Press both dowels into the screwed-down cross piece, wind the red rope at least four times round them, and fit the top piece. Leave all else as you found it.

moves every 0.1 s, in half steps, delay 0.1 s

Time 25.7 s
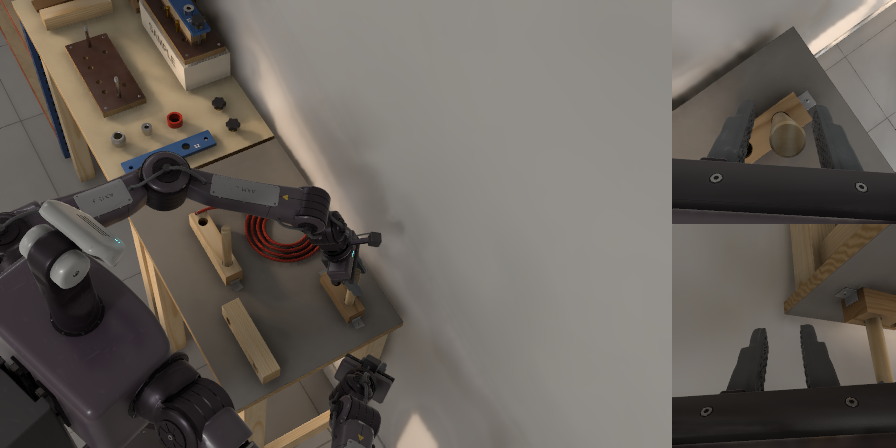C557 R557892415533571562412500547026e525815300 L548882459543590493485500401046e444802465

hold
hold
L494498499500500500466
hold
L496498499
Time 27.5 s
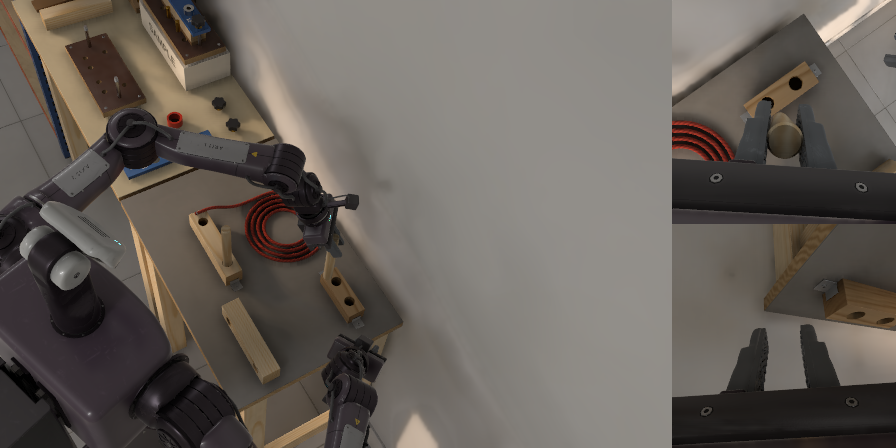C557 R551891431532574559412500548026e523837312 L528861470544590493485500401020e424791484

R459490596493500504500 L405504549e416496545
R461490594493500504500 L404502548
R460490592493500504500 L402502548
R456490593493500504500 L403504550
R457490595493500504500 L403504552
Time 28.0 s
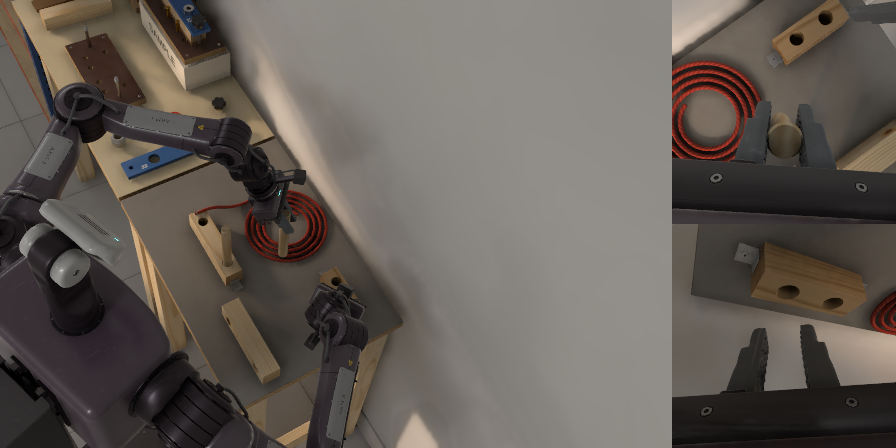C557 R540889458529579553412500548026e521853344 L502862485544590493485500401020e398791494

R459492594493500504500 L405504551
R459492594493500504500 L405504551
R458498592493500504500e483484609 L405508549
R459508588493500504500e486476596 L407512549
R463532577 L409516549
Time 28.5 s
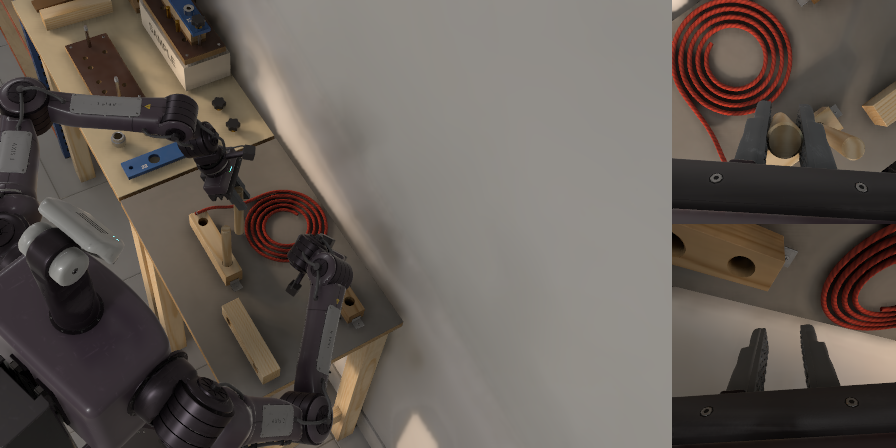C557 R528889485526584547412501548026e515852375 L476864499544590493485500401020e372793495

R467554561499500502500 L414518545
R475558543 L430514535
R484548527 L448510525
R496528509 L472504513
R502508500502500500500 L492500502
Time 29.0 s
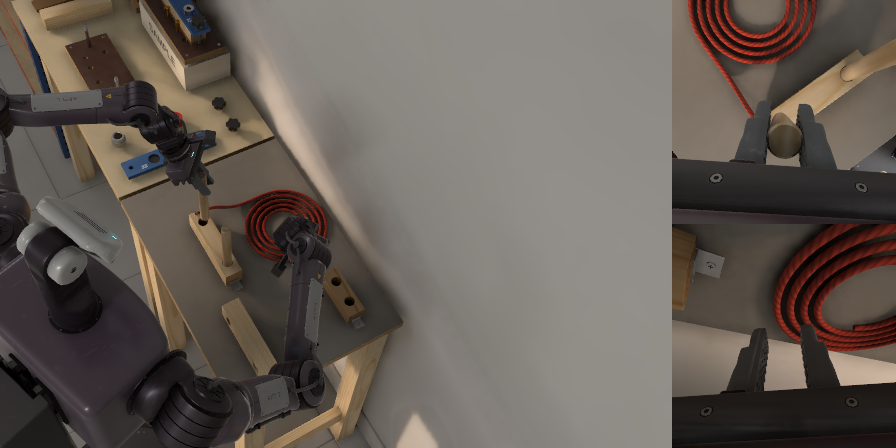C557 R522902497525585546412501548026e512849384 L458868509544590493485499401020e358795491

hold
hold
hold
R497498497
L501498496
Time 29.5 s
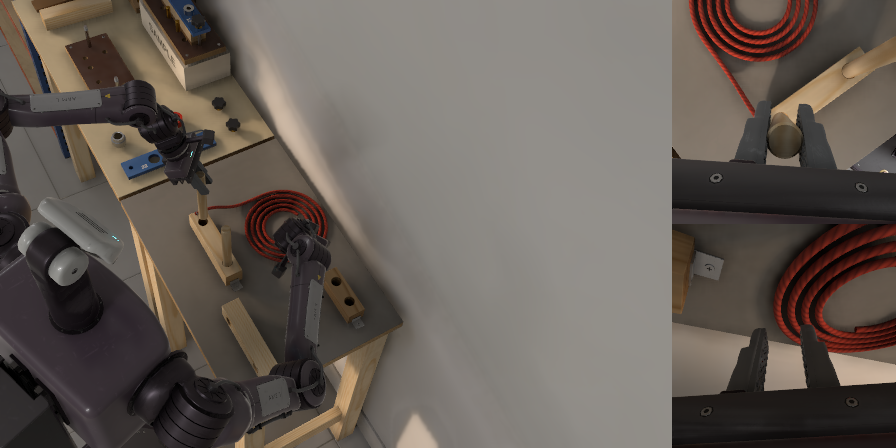C557 R522902497526585546412500548026e512849383 L458868509543590493485500401020e358795491

L503498495
hold
hold
hold
R516508508500500500497 L497500497
R531520519 L495502495
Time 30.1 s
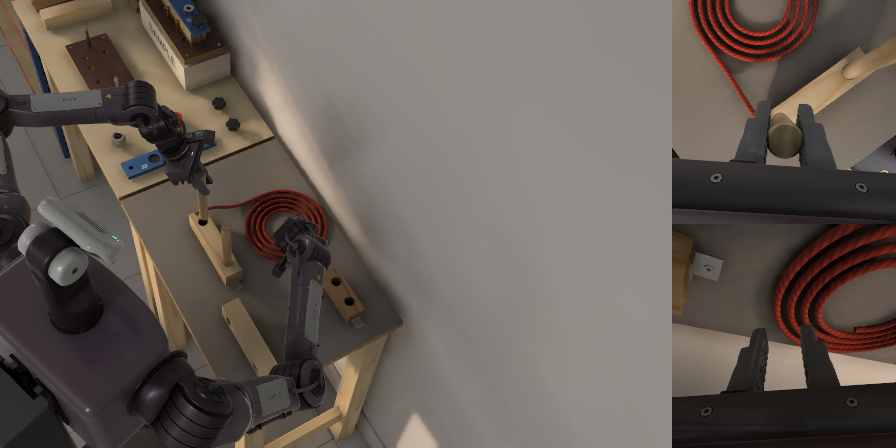C557 R522902497526585546412500548026e512848384 L459868509543590493485500401020e358795491

R539526526 L497504495
R539528526 L497506495
R529528518 L497508497
R516526506 L499512496
R506516499 L499512496
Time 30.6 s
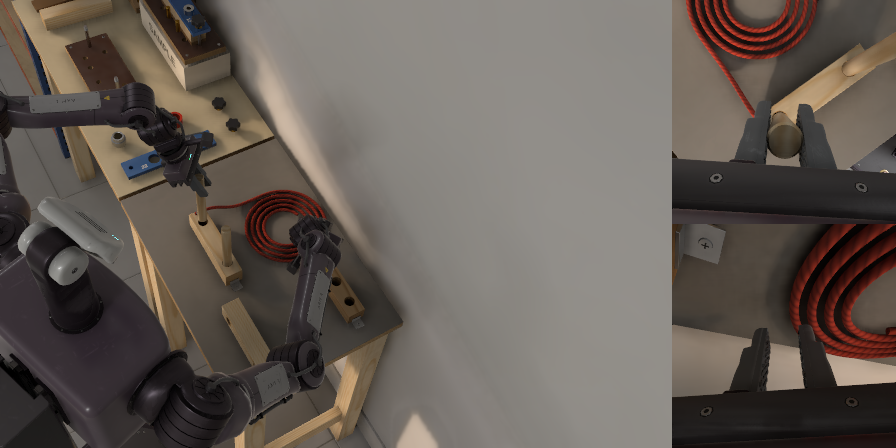C557 R532910504525585546412500548023e511844392 L458870508543590493485500401020e357796491

R503510495 L499510496
R508506490 L499512496502500500500
R517504486500500500497 L501514498
R524504482 L501516498
R524504482 L501520498
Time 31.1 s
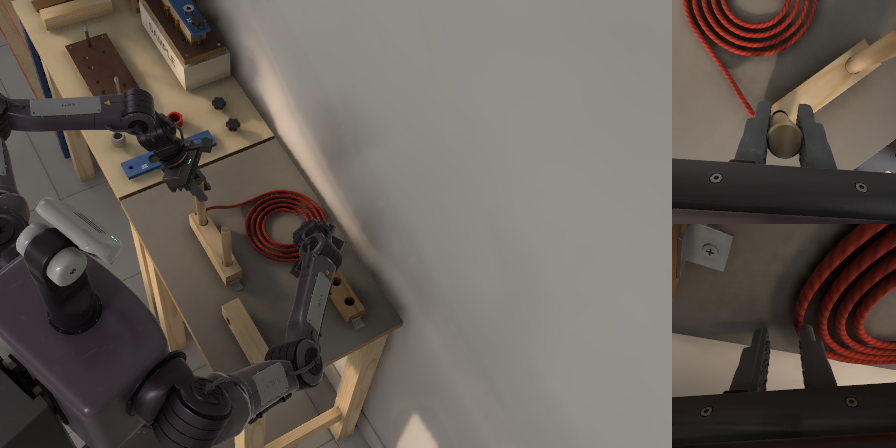C557 R534912503525584547412500547023e512844390 L458874508544590493485500401020e357797491

R514496488 L501520498
R501488496 L500524498
R487482505 L500526498e509502504
R480480509 L500526498
R485488506 L500532498
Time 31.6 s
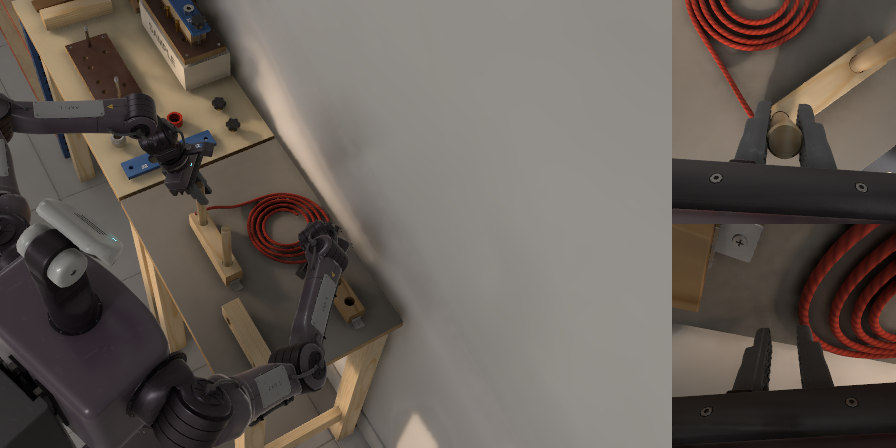C557 R535909502525585547412500548020e512843391 L458878508543590493485500401020e359797492

L500536498
hold
hold
hold
hold
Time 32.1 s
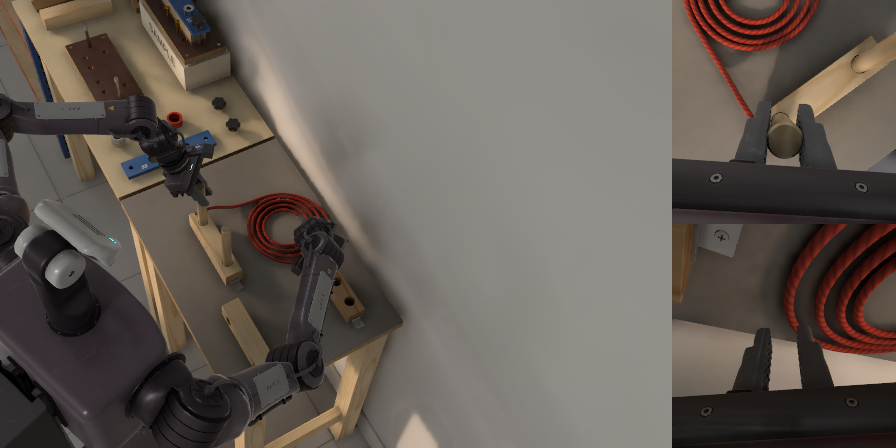C557 R533908502526585547412500548020e511843391 L458879508544590493485500401020e359798492

hold
hold
R505502503
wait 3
R496508501 L497514497
R493516504 L497504497500500500526
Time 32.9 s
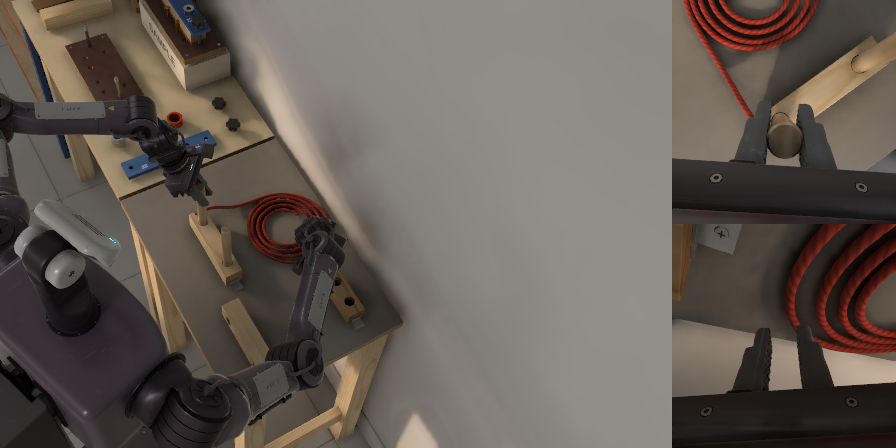C557 R534909503526585547412500548020e511843392 L458879508544590493485500401020e359798492

R492518502 L498502499
R497514497
R499512494500500502500
R499508496 L499502496
hold
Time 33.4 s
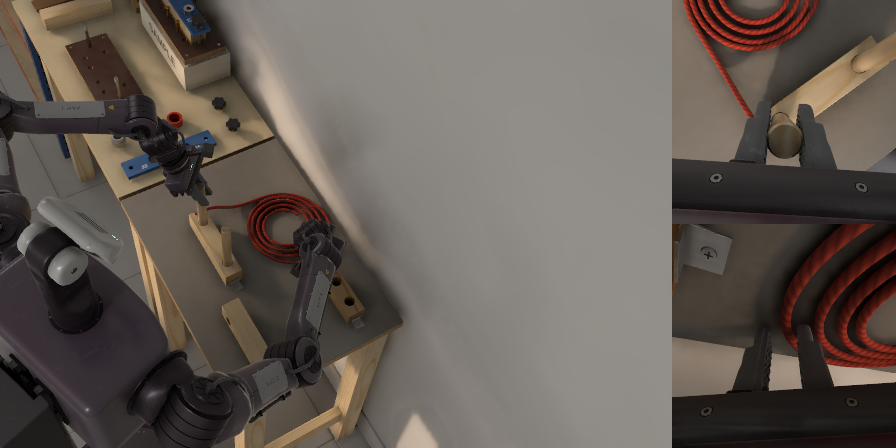C557 R533914504525585546412500548020e510844392 L458879508543590493485500401032e358798491

R499502496
hold
R499502496500500500487
hold
hold
hold
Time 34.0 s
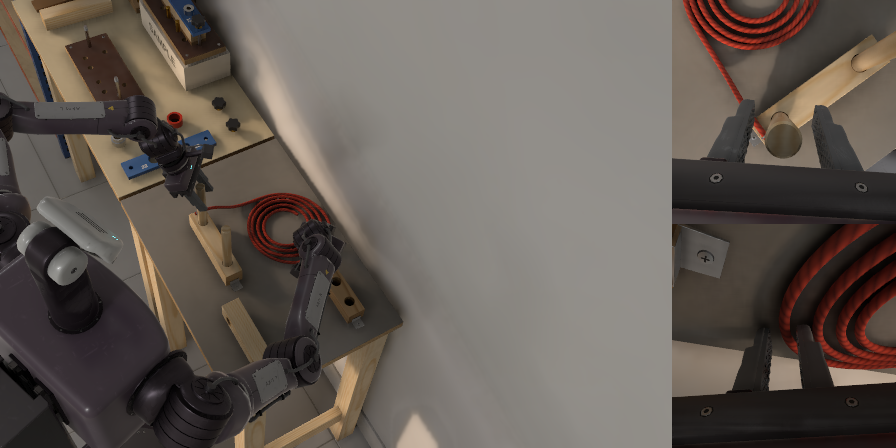C557 R533914504525585546412500548019e510844392 L458879508544590493485500401046e358798491

hold
R498502499500500500497 L500498498
hold
hold
hold
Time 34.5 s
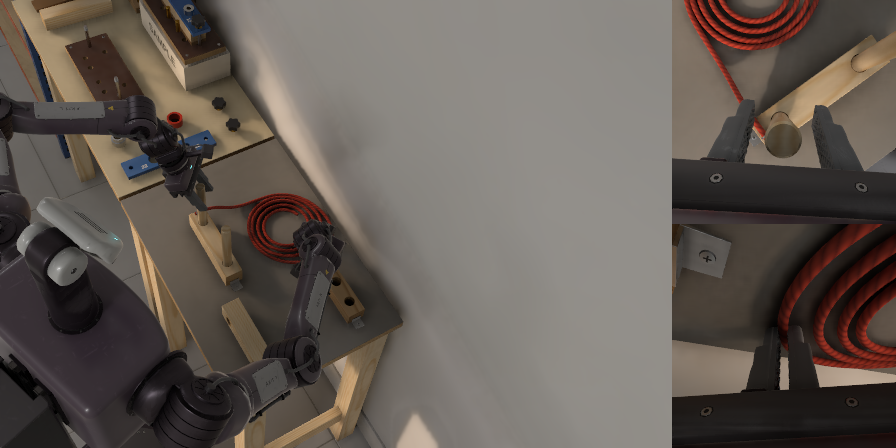C557 R533914504525585546412500548006e510844392 L458879508544590493485500401046e358798491

R498474499508494498500 L504470499
R498444500517488492500e534506463 L506442501500500498500
R501422494530484487500 L510434498499502496500
R495414487539478484500 L511440495499502494500
R490418484543476483500 L511450495498504492500
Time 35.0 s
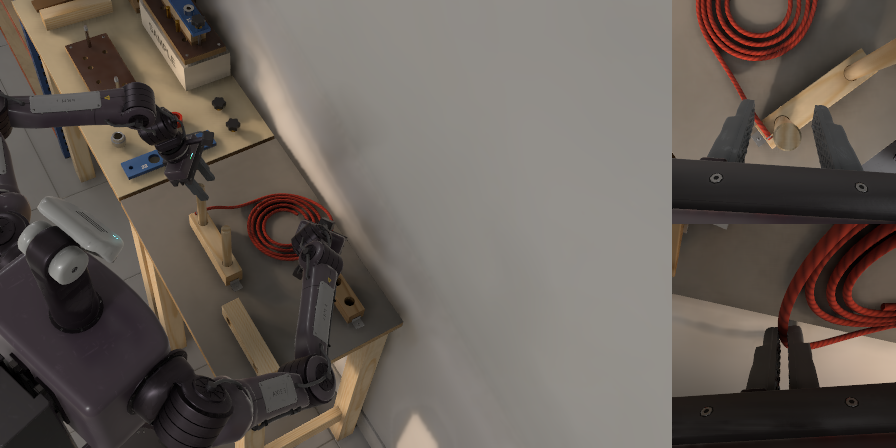C557 R532899503525571566407500536006e519846378 L460866509546588492484500401046e357795491

R488426482545476483500 L512464497498506490500
R486428483545476483500 L512470499497506488500
R486428483545476483500 L512472499498504490500
R487426480545476483500 L512470497500504490500e498492500
R488426476545478483500 L511468495500506490500e498492500
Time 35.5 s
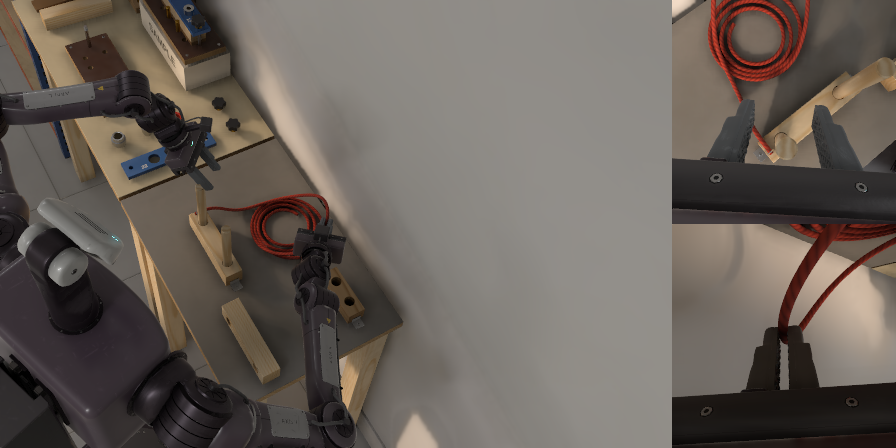C557 R528879499515534593401504514006e526846358 L463857509554583488479500402046e355794490

R488424474545478481500 L511470495498506490500e500494502
R486428475544482479500 L512472497498506490500
R494434483538494470500 L512476497498504492500
R499448488528508462500 L510482498499504494497
R502452493523520459500e489514515 L508486498499504494500
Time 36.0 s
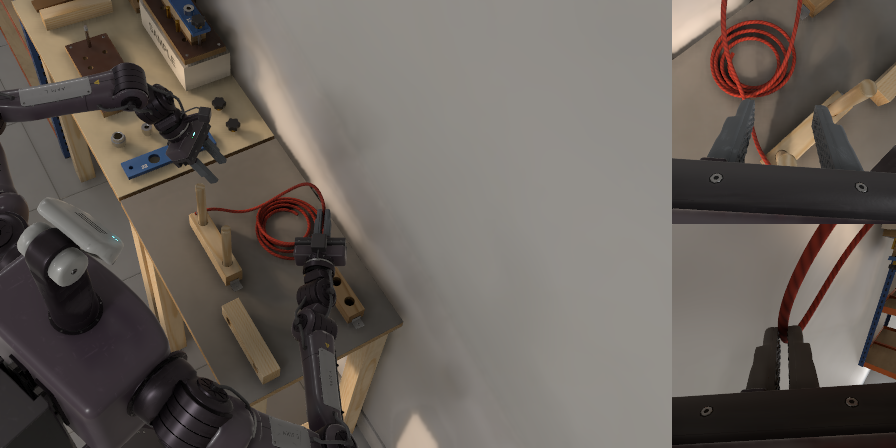C557 R526860493509496600404526510006e527846350 L467851509560578484474500403046e355793490

R503458495521526458500 L505490497499504496496
R503460495519526458500 L505490497500504498500
R502462493517526459500 L507490496500504498500
R504460491519528458500 L509492496499504496500
R504460491519528458500 L509492496499504496500
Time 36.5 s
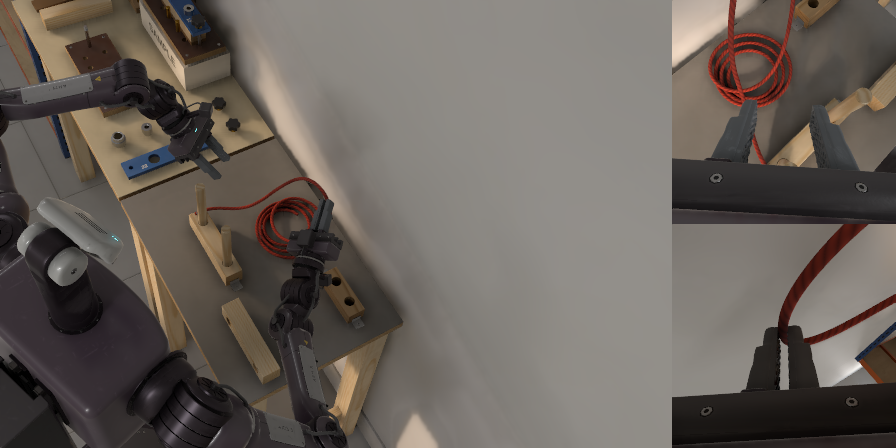C557 R527849492526471592427556539006e522851356 L469848509562576481470500405042e356793490

R500458492517526459500 L507490494500504498500
R500458492519526458500 L507490494500504498497
R500458492519528458500 L507490496499504496500
R500460492517528459500 L507490496499504496496
R498460490519526458500e483498549 L507490496500504498500
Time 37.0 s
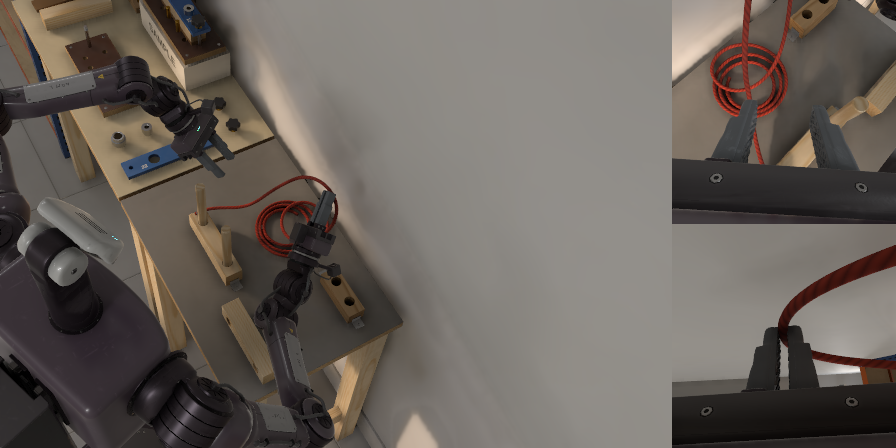C557 R527838491531444577467570564006e515854367 L471846508563574477467500406042e358792491

R497460488519526458500 L507490496500504498500
R498458490519526458500 L509490496500504498500
R497458488519526458514 L509490494499504496500
R499460486519528460500e461506544 L507490494499504496500
R500460484520528464500e449512545 L509490494500504498500
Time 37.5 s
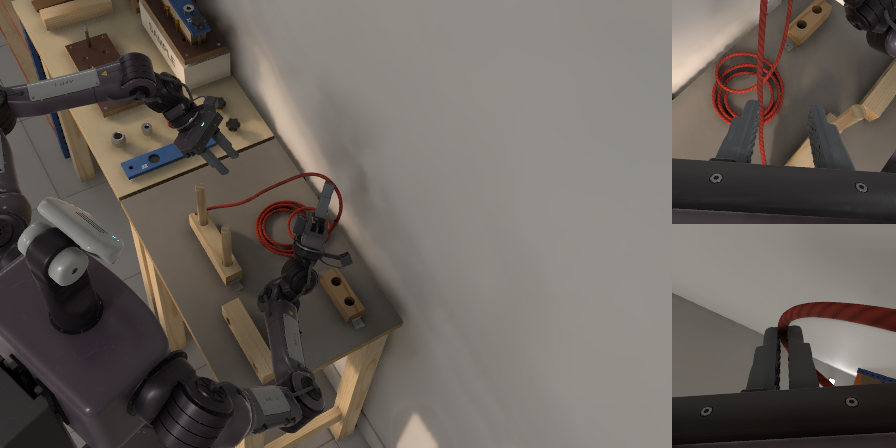C557 R526827489521421558513561578006e509854379 L473844508564572474463500407038e359792492

R507462478526530471500e432506559 L514488488499504496497
R515464470532534478500e416496578 L517488486499504496500
R518470465529532485500e417482582 L519490483499504496500
R526464463528530489500e431470572 L521488483499504496500
R527474457522528491500e451480547 L524488478500504498500
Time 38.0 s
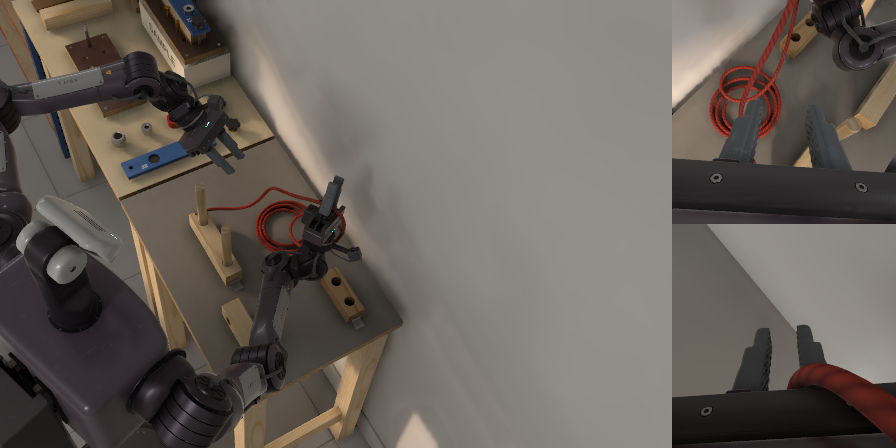C557 R530819483516406530547534581020e490852396 L477841505566570471459500409035e362792493

R547474437517532492500e493502504 L535486473500504498500
R568470424509532496500e528522462 L547484466500506498500
R581476425497526503500e558534416 L560488457498506499500
R579484436483514514500e573536386 L566490451499506496500
R566498458471498525500e576524371 L562494450499504496500
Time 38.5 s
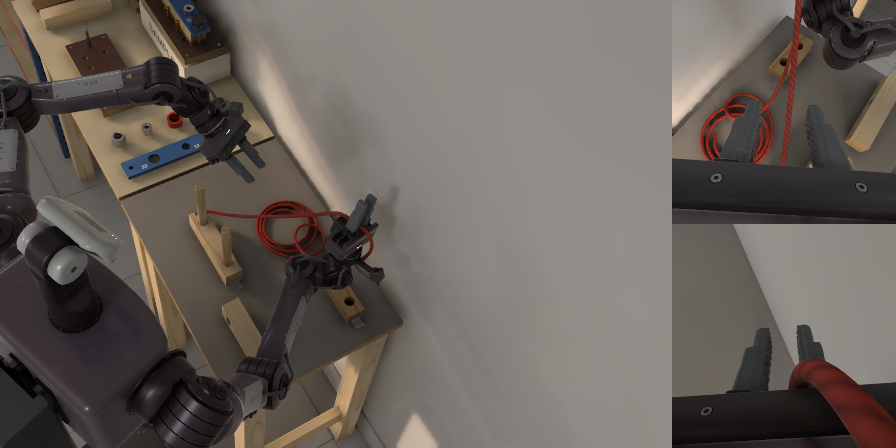C557 R548813466523406524566534568020e500859379 L492838496565568466454500411035e373791495

R552510477464488531500 L557494454500504498500
R544514485462484532500 L555496456500504498500
R544516485462484532500 L559498453499504496500
R544516485462484532500 L562502450497506497500
R539514484468486528500 L569504446
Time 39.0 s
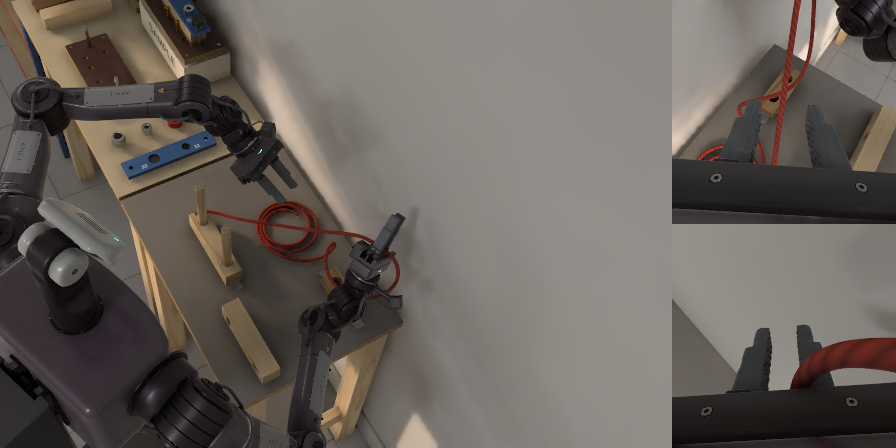C557 R562817462542431559541573556020e516856346 L509838484565566462450500413035e388792496

R524508488479492517500 L576508439500504498500
R511502493491498506500 L579512434500504498500
R503500497497500503500 L579516434500504498500
L575520437
L574528439500502498500
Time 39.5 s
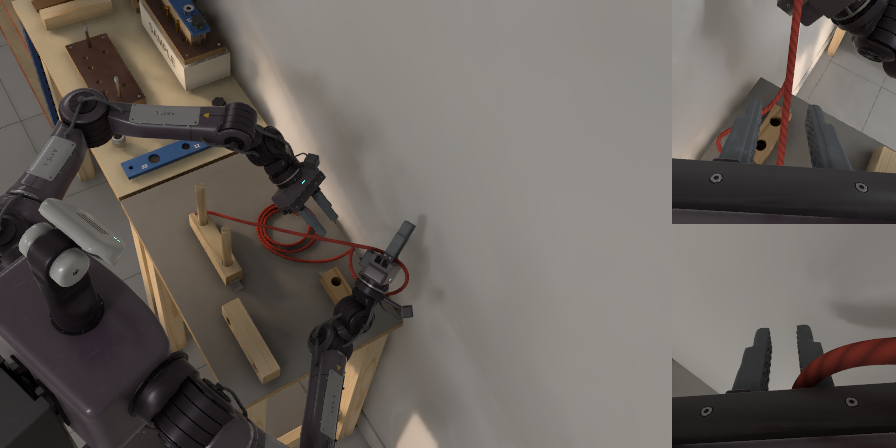C557 R566819460546442567532581549020e520853339 L531842466564565459447499415035e410794491

L567534445
L552536459
L533532474
L514516488
hold
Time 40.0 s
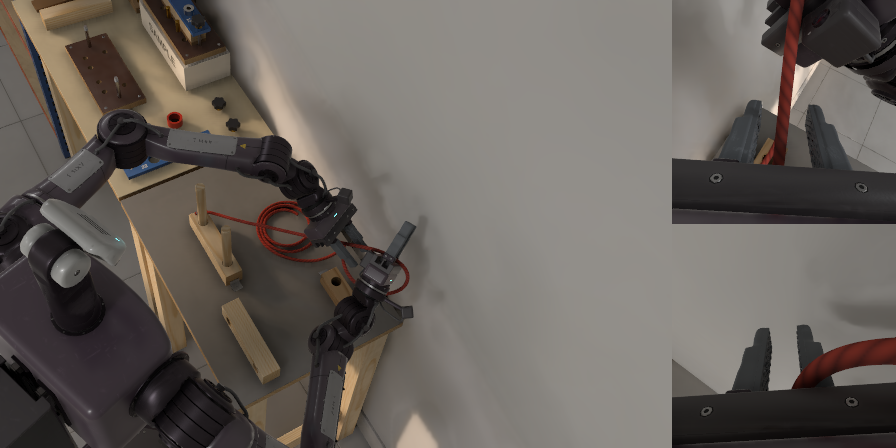C557 R566819460546441567532581549020e520853339 L545851456564565459446499416035e423798485

hold
hold
hold
hold
L494500501
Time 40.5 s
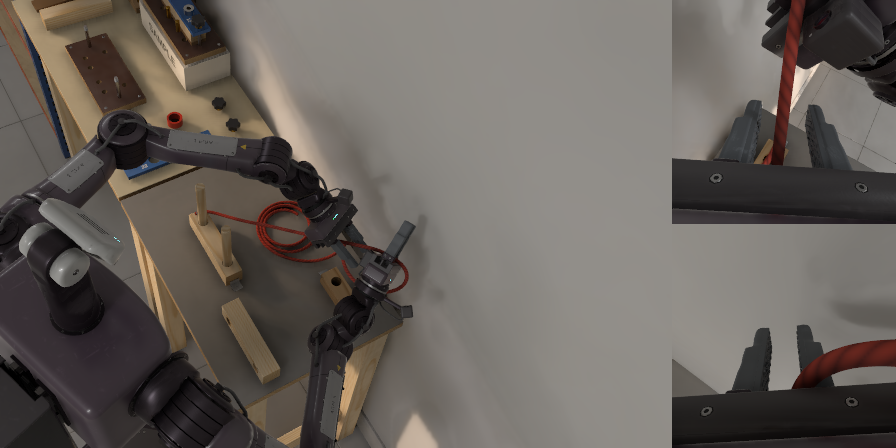C557 R566819460546441567532581549020e520853339 L545851456564565459446500416035e423798485

R496496499
hold
hold
hold
hold
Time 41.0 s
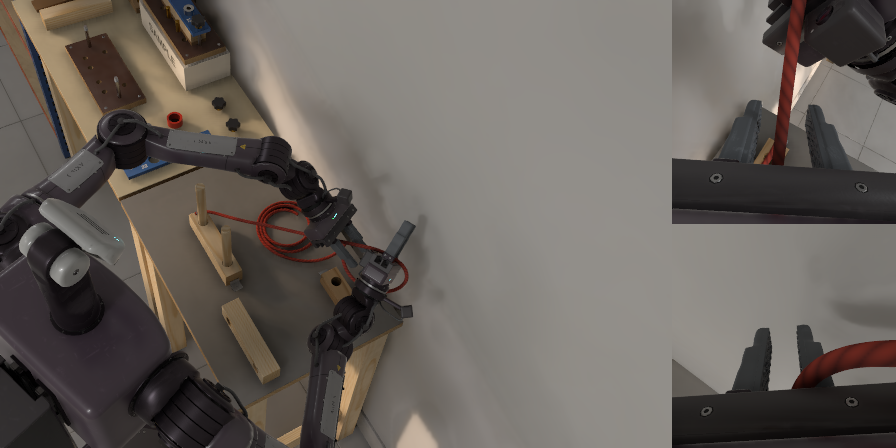C557 R566819460546441567532581549020e520853339 L544851457564565459446500416035e423799485

hold
hold
hold
hold
hold
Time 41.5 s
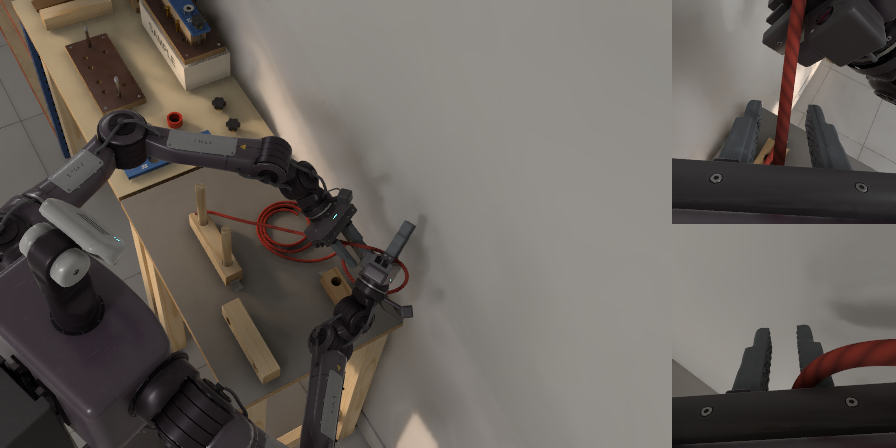C557 R566819460546441567532581549020e520853339 L544851457564565459446500416035e423799485

hold
hold
hold
hold
hold
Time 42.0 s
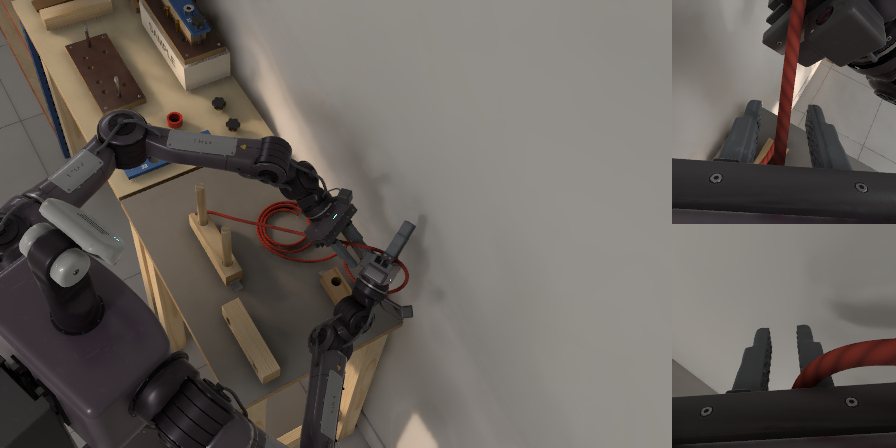C557 R566819460546441567532581549020e520853339 L544851457564565459446500416035e423798485

hold
L496498499500500498472
hold
hold
hold
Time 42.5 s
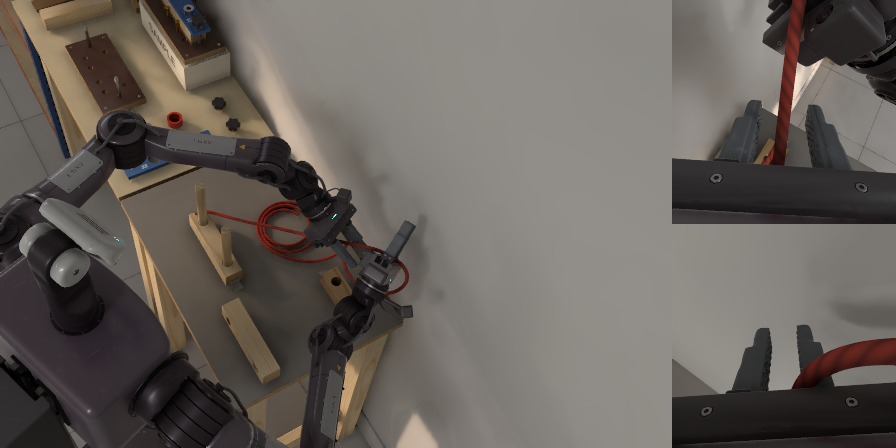C557 R566819460546441567532581549020e520853339 L544851457565564459446500416027e423799485

hold
hold
L491502496500500500497
R492498502500498500500 L473518490
R489496507 L451534483500498502500
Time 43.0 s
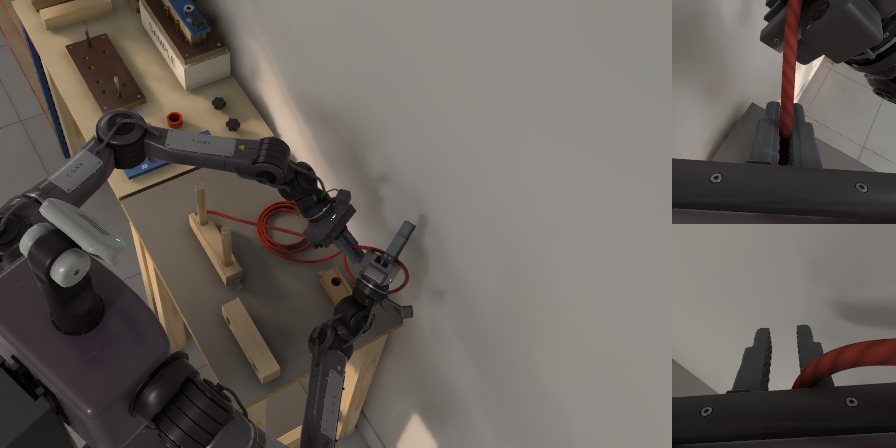C557 R566819460545441567532581549020e520853339 L542853456565564459446500416006e421800486

R486496512 L433548479502498501500
R485496514500498498500 L422558475502498501500e448526523
R485496516 L417562472e441526520
R487496513 L417562471500498502500
R489496513 L419562470
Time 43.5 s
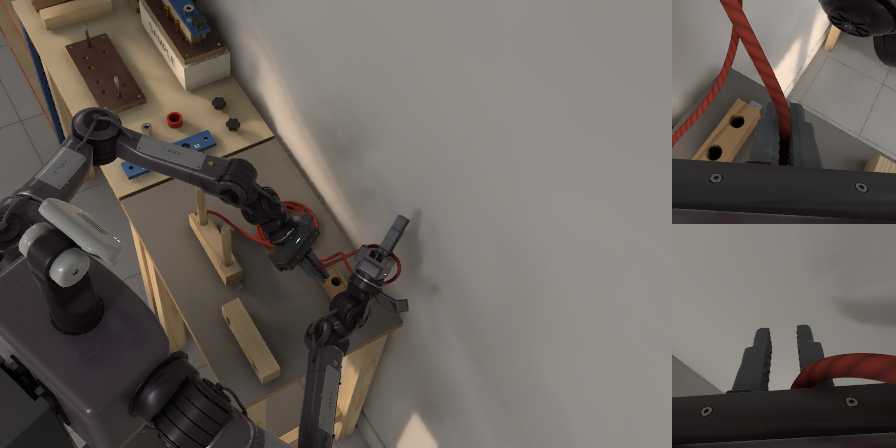C557 R562819464544441568532581549020e519854342 L522868449565566461449500414006e405807492

R487496513500498500500 L417562471500498502500
R485496516 L411556474
R485494516 L406550477503500503500
R486494518500498500500 L403542480
R484496518 L401538482
